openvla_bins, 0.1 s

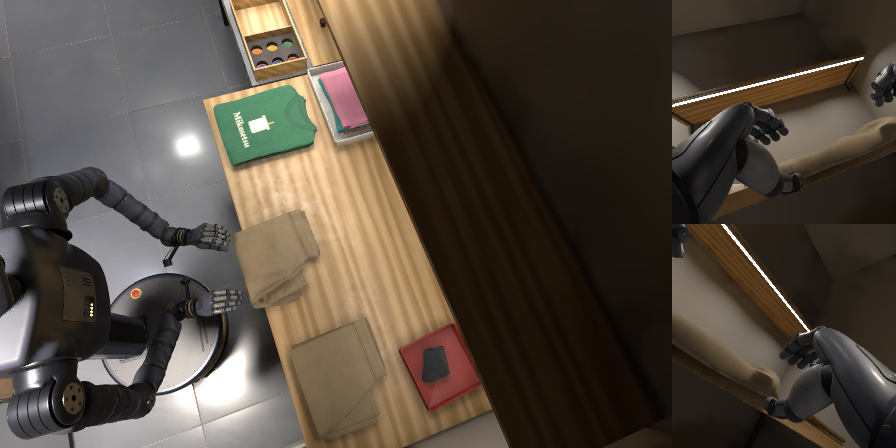R -328 245 1323, 95 1 31, 29 -38 -88, 56, tips 15 11 124, 21 82 125, 4 82 125, -12 83 121, -27 85 109. L -389 76 1375, 94 29 20, -30 38 87, 56, tips 15 -11 125, 21 -82 125, 4 -82 125, -13 -83 121, -28 -84 109. Base. Camera 2136, 7 -31 -95

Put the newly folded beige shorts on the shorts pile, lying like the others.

128 128 130 128 128 128 148 128 128 128 128 128 128 128 128 128 128 128 128 128 128 128 128 128 130 128 128 128 149 128 128 128 128 128 128 128 128 128 128 128 128 128 128 128 128 128 128
